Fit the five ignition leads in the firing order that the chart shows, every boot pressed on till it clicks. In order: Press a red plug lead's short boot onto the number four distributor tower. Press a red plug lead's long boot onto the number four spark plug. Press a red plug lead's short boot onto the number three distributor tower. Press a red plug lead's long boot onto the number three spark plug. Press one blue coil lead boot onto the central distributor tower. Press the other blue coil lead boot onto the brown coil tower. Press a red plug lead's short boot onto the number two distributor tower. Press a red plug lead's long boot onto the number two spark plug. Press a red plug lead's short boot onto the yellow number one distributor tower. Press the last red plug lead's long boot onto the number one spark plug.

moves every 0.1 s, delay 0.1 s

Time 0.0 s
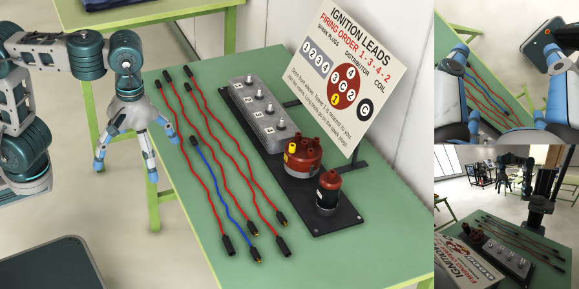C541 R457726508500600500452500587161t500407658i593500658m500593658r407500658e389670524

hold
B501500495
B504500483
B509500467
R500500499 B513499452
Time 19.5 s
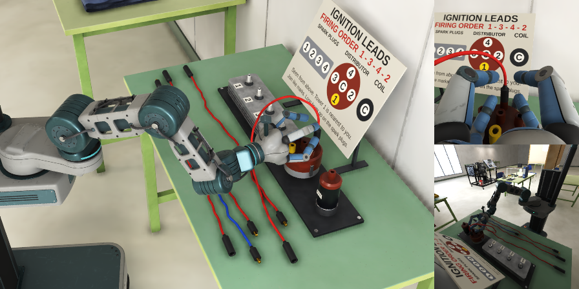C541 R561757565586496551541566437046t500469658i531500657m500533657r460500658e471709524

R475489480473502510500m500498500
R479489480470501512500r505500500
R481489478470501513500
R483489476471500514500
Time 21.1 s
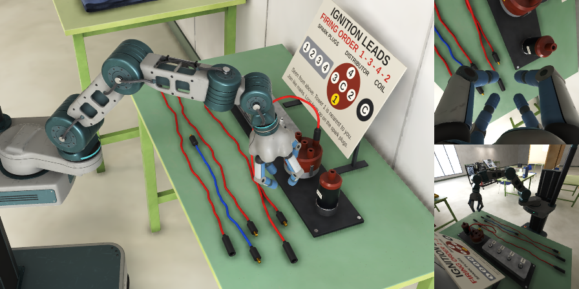C541 R542754516524597505569486429045t500468658i532500658m500532657r469500658e456687530

R506546472496481509500
R506553475499483504500
R505551484499489501500
R504542492499494500500
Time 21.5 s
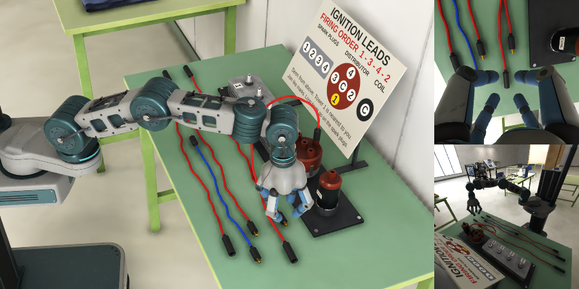C541 R544774504509600503588494452045t500468658i532500658m500532657r469500658e470708522

R502531498
R501519498
R501508500
hold
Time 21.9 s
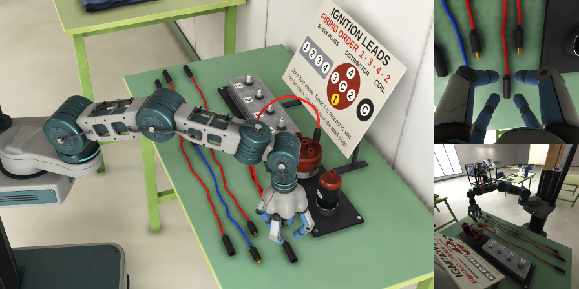C541 R545786503508600502589494455045t500468658i532500658m500532657r469500658e471711522

hold
hold
R501510500
R503520499501501500500
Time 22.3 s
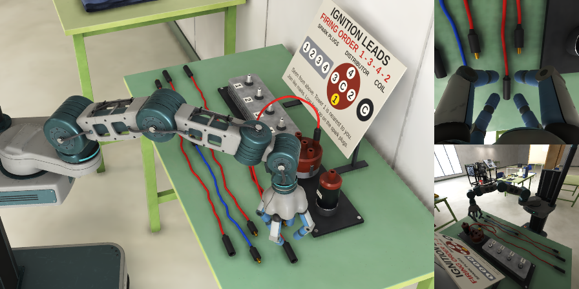C541 R545786503509600502589493455045t500468658i532500658m500532657r469500658e471711522

R503523500
R502520499
R501514500
R501509501
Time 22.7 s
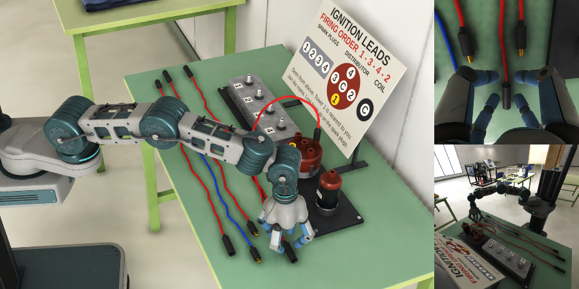C541 R546795503508600503589494454045t500468658i532500658m500532657r469500658e473717521

R500504501
hold
hold
Rt500505500i495500500m500496500r505500500
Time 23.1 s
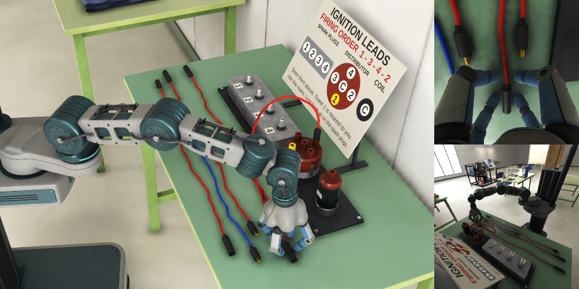C541 R546797503508600503589494454045t500469657i532500658m500532657r469500657e473718521

hold
R501502500t500505500i495500500m500496500r505500500
R501502500t500505500i495500500m500496500r505500500
Rt500505500i495500500m500496500r505500500
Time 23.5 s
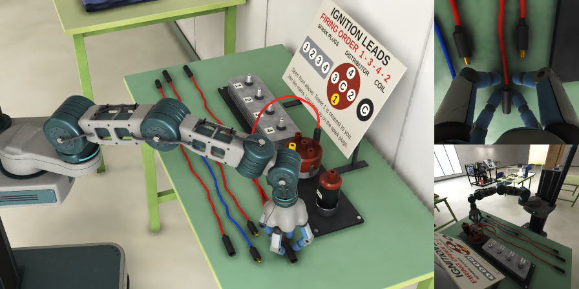C541 R546797503508600503589494454034t500475657i526500658m500528657r474500657e473718521

Rt500505500i495500500m500496500r505500500
Rt500505500i495500500m500501500r500500501
Rt500505500i495500500m500501500r499500500
Rt500505500i495500500
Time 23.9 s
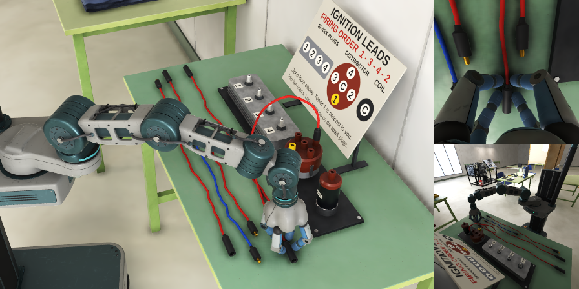C541 R546797502508600503589494454027t500480657i521500658m500527658r477500658e473718521

Rt500505500i495500500
Rt500505500i494500500
Rt500505500i494500500
Rt500505500i494500499
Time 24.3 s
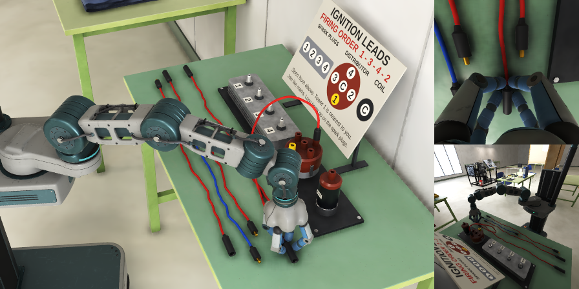C541 R546797503509600503589494454023t500486658i517500658m500527658r476500657e473718522

Rt500506499i493500499
Rt500505499i498500499
Rt500511494i483500491m500486494r514500494
Rt500520488i470500481m500473486r527500486
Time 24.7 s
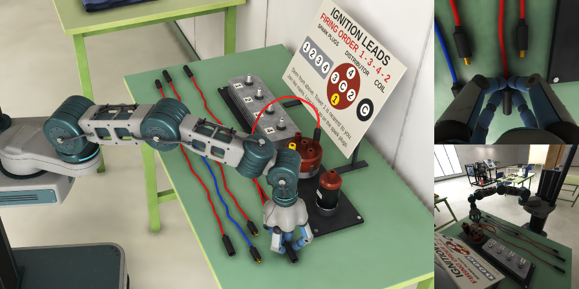C541 R546797503508600503589494454021t500487659i516500659m500527658r476500657e473718521

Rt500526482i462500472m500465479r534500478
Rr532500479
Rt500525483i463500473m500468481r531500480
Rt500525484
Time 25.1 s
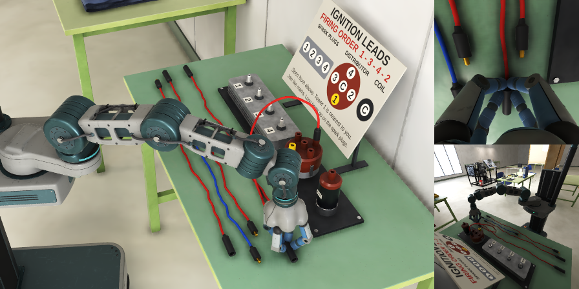C541 R546797503509600503589494454015t500488658i514500658m500522656r480500656e473718521

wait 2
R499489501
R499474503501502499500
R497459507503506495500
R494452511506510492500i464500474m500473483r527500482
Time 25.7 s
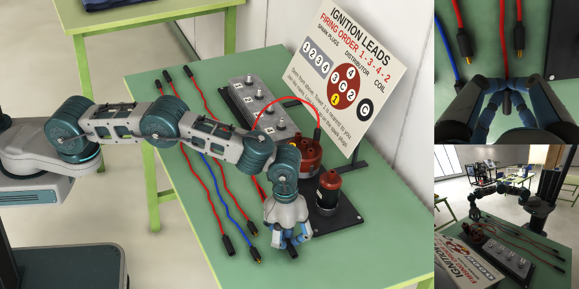C541 R546792503509600503588493453011t500489658i514500658m500519655r484500654e472714522

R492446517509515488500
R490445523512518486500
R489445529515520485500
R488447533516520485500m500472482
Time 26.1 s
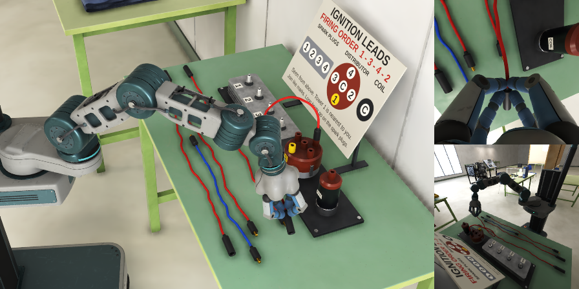C541 R544770510527596511575486435012t500489658i514500658m500519655r483500655e459693524

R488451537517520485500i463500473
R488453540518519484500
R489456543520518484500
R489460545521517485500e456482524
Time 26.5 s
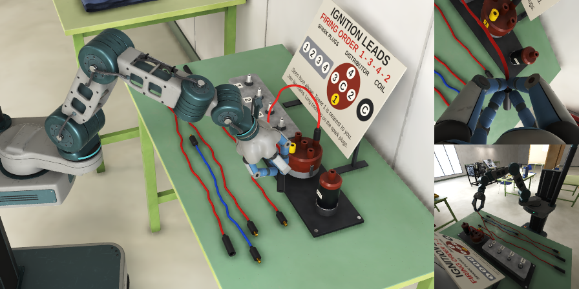C541 R539748526553582521549491413011t500489658i514500659m500520655r483500655e440676532

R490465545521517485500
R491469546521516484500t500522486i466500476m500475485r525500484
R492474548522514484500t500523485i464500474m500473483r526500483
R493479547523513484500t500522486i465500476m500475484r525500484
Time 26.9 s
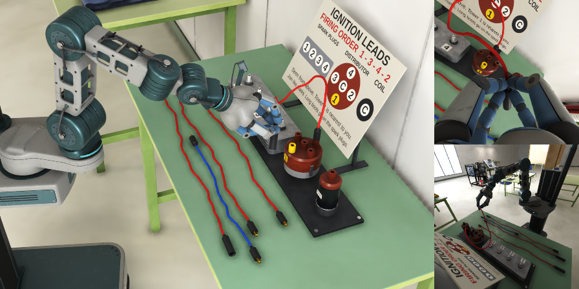C541 R535732546576559527525511404011t500489657i515500659m500520655r483500655e422670544

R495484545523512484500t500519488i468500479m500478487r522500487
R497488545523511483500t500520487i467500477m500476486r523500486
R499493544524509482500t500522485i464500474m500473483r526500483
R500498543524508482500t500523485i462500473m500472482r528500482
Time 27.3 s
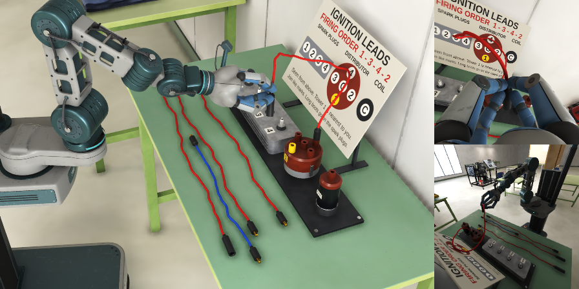C541 R533723566592530527514540409011t500490657i515500659m500520655r483500655e412670555

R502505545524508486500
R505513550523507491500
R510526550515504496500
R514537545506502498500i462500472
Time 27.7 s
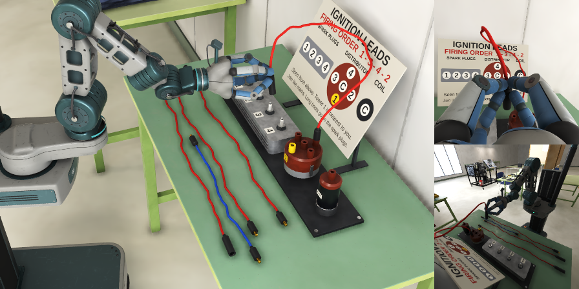C541 R534724585598502522515567427011t500490657i515500659m500520655r483500655e423670566

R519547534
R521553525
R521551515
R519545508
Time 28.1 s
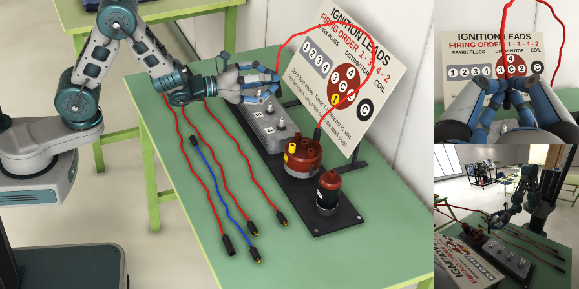C541 R541743601598499520515571431011t500490657i515500659m500520655r483500655e445680578

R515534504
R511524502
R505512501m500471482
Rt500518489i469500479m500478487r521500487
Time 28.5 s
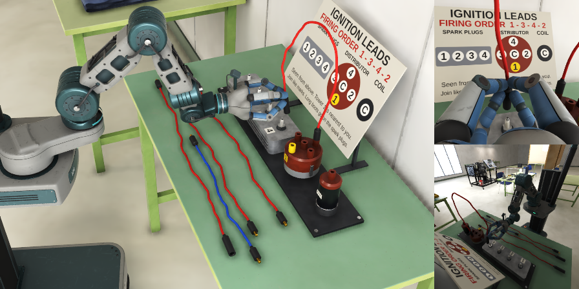C541 R547758604598499520515571431011t500490657i515500659m500520655r483500655e459692581

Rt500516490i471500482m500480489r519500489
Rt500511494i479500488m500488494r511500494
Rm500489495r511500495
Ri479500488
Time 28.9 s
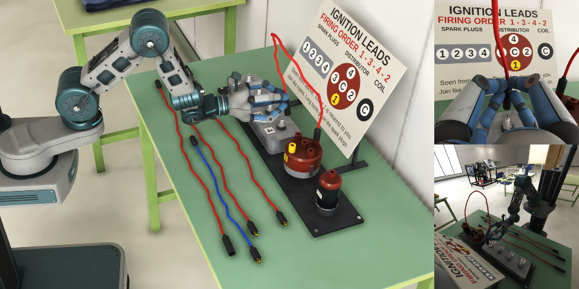C541 R547759604598500520514571431011t500490657i515500659m500520655r483500655e460693581

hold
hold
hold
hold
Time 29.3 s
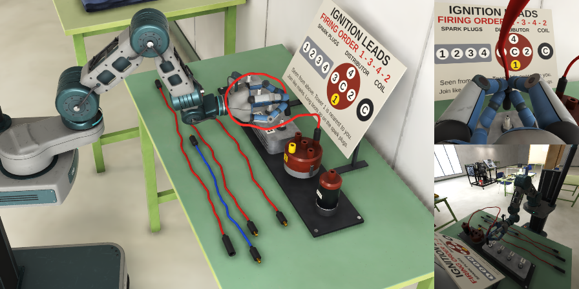C541 R547759604598500520514571431011t500490657i515500659m500520655r483500655e460693581

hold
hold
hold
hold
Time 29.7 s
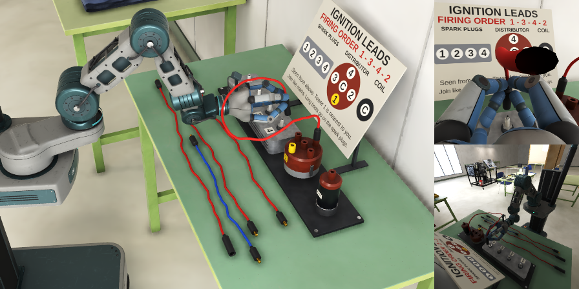C541 R547759604598500520514571431011t500490657i515500659m500520656r483500655e460693581

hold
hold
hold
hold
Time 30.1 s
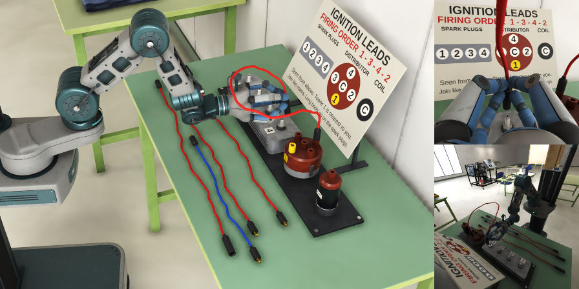C541 R547759604598500520514571431011t500490657i515500659m500520656r483500655e460693581

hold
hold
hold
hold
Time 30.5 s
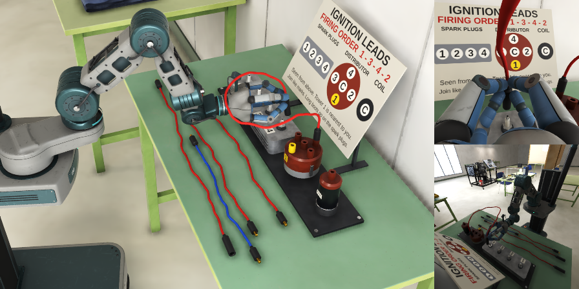C541 R547759604598500520514571431011t500490657i515500659m500520656r483500655e460693581

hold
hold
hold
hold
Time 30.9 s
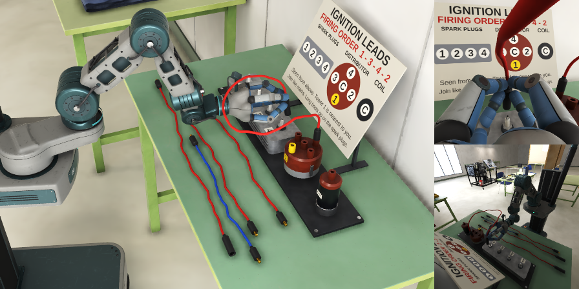C541 R547759604598500520514571431011t500490657i515500659m500520656r483500655e460693581

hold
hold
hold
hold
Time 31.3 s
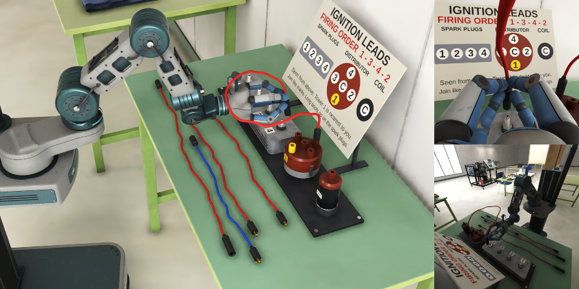C541 R547759604598500520514571431011t500490657i515500659m500520656r483500655e460693581

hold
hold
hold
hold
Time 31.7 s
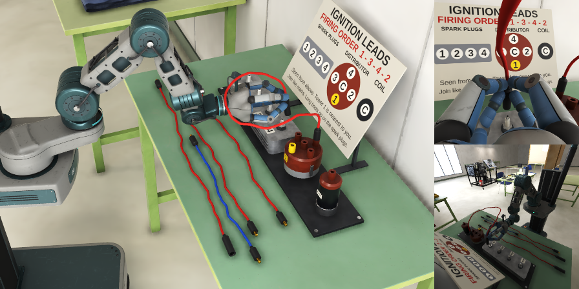C541 R547759604598500520514571431011t500490657i515500659m500520656r483500655e460693581

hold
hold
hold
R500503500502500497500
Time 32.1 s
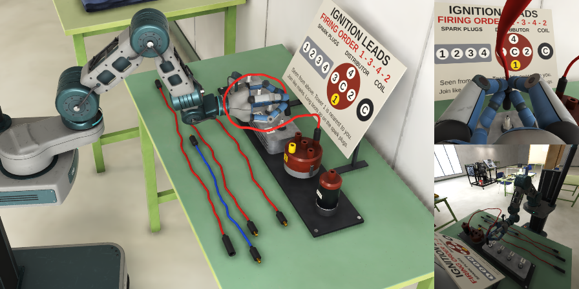C541 R547759604598500520514571431011t500490657i515500659m500520656r483500655e460693581

R499506500503500495500
R499507499502500496500t500512493i477500487m500487493r513500493
R499506500t500511494i479500488m500488494r511500494
R500506500
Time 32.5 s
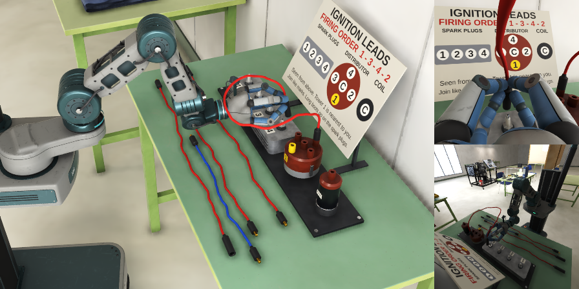C541 R547761603598494520518572433011t500490657i515500659m500520656r483500655e464696580

R500507500
R500509500
R499511500
R499512499
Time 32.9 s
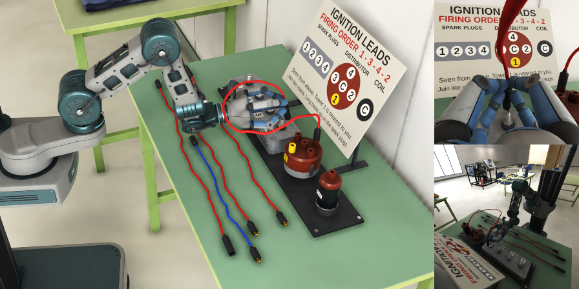C541 R547764603598494520518572433011t500490657i515500659m500520655r483500655e466699581

R499512499
R500512500
R500511500
R499513500t500512494i477500487m500487494r512500494
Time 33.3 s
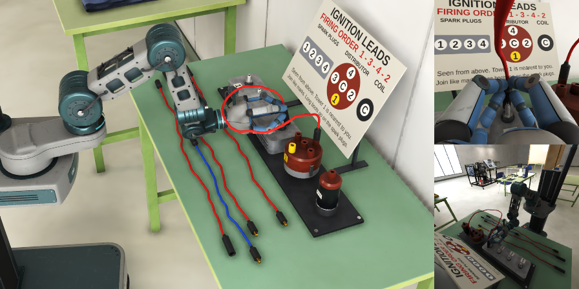C541 R547769603598493520518572433011t500490657i515500659m500520655r483500655e469704581

R499511500t500508496i483500491m500498499r503500499
R500507499t500505498i488500494m500505503r497500502
R500503500i487500494m500505503
Rt500507497i486500493m500503502r499500500
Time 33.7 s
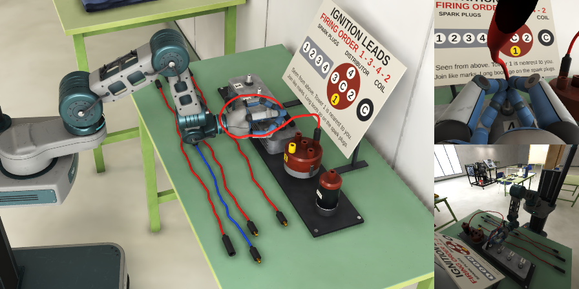C541 R547773603598493520519572433005t500490657i516500660m500514653r487500654e471707581

Rt500508496i484500492m500499500r502500499
R500502500t500509496i483500492m500497499r504500498
Rt500510495i482500491m500496498r505500498
R500501500t500511495i480500490m500496498r505500498
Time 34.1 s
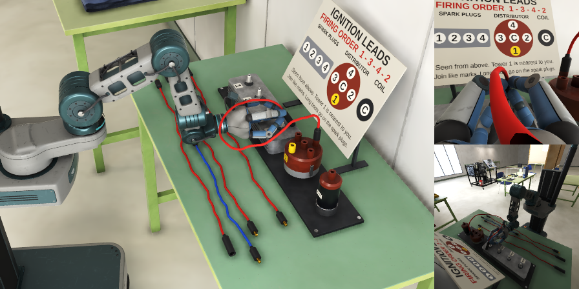C541 R547773603598493520518572433006t500490658i516500660m500515654r486500654e471707581

R500500500t500512494i479500489m500496498r506500497
R501498500i478500488m500496498r507500497
R501496500t500514493i476500487m500495497r508500496
Rt500514492i475500486m500494497r509500495
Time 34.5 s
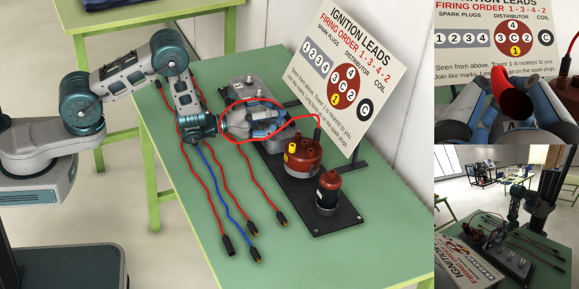C541 R547773603598494520518572433003t500490658i515500660m500512652r488500653e471707581

Rt500512494i479500489m500498499r505500498
Rt500508496i484500492m500503502r499500500
Ri486500493m500505502r498500501
hold
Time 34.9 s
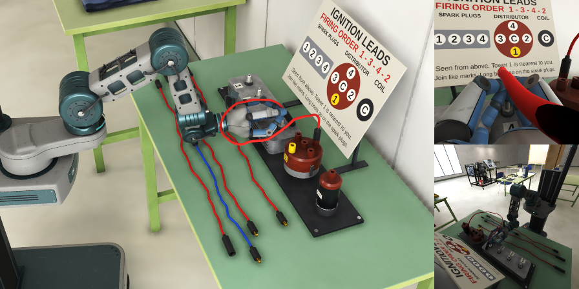C541 R547772603598494520518572433003t500490658i515500660m500512653r488500654e470706581

Ri485500493m500502501r501500500
Rt500509496i483500492m500499500r502500499
R500498500t500510495i482500491m500497499r503500498
R500494500t500511495i481500490m500496498r504500498
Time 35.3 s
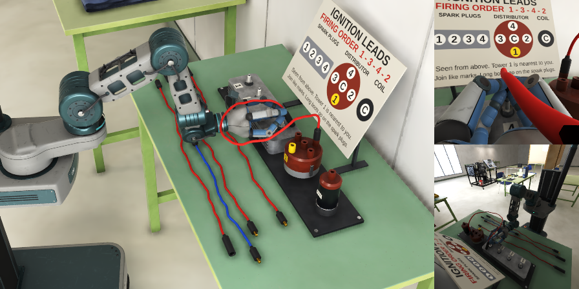C541 R547772603598494520518572433006t500490658i516500660m500515654r487500654e470706581

R500490500t500512494i479500489m500496498r505500497
R500488500i478500488m500495497r506500497
R500488500t500513493i477500488m500495498r507500497
R500488500t500514492i476500486m500494497r508500496
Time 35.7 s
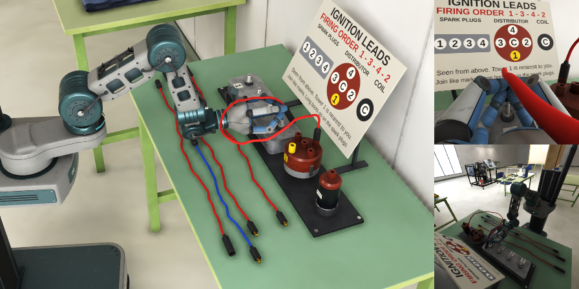C541 R547768603598494520518572433003t500490658i515500660m500512653r488500653e469703581

R500488500t500515492i475500486m500494497r509500496
R500488500t500511495i481500490m500499500r503500499
R501488501t500508496i485500493m500504502r498500501
R501488501r499500500
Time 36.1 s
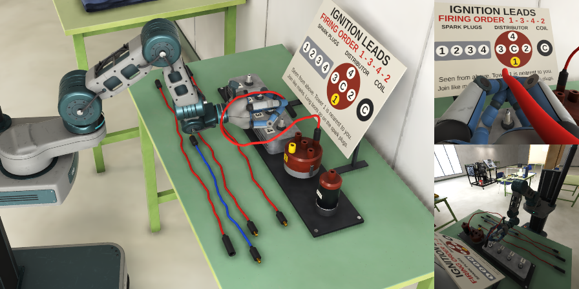C541 R547763603598494520518572433002t500490659i515500660m500511652r489500654e466699580

R500490500t500510495i483500491m500501500r501500499
R500494499i482500491m500499500r503500499
Rt500511494i480500490m500497498r504500498
Rt500512494i479500489m500496498r505500498
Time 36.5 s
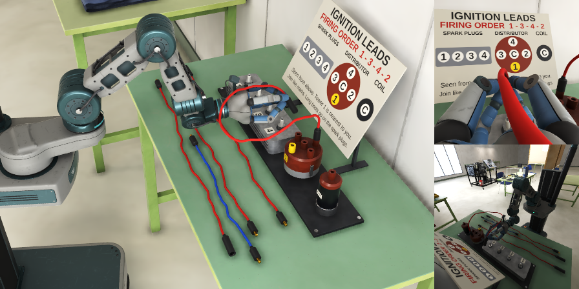C541 R547759603598494520518572433005t500490659i516500660m500514654r488500654e463696580

Ri478500489m500495498r506500497
Rt500514493i477500488m500495498r507500497
Rt500514492i476500486m500495497r508500495
Rt500515491i474500485m500494496r509500495
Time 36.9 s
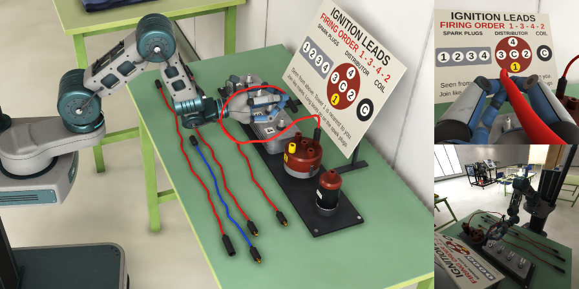C541 R547759603598494520518572433002t500490659i515500661m500511653r489500654e463696580

R499496500499500502500t500516491i473500484m500493496r510500494
R496487499498500505500t500517491i472500484m500492496r511500494
R490476498497500505500t500518490i471500483m500491495r512500493
R485466495i470500482m500490495r513500493
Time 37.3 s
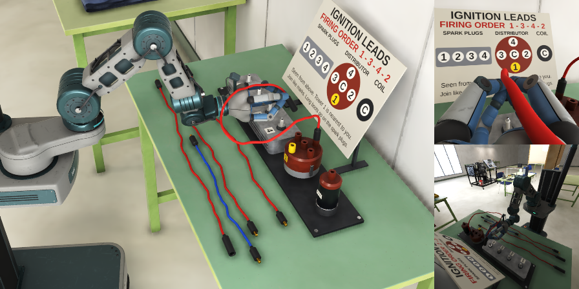C541 R547757603598497520516571432001t500490659i515500660m500510652r490500653e460692580

R482458491t500519489i469500481m500489494r514500492
R480450485t500520488i468500480m500489493r515500491
R480449477t500521488i467500479m500488492r516500490
R482453465t500521487i466500478m500487491r517500489
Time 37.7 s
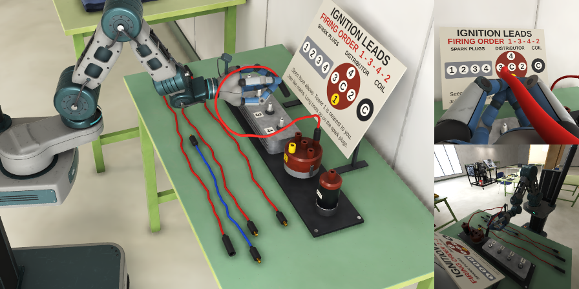C541 R539739600598500520514570431000t500491659i515500660m500509652r490500653e441678577

R487463456495498501500t500522487i465500477m500486491r518500489
R492474450485495504500t500523485i464500475m500485490r519500487e460489459
R496485449478493508500i463500475m500484490r520500487e464494461
R498494452476492513500t500524485i462500474m500483489r521500486
